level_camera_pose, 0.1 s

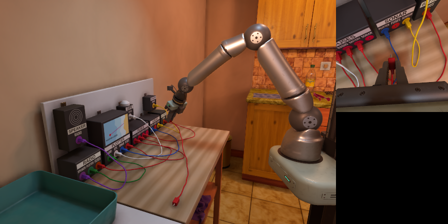R 4 339 1111, -35 86 36, 71 0 70, 14. Base. Camera 454, 0 26 97, 100 1 0
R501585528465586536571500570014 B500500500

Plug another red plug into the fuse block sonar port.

R490593527458587527554500584000
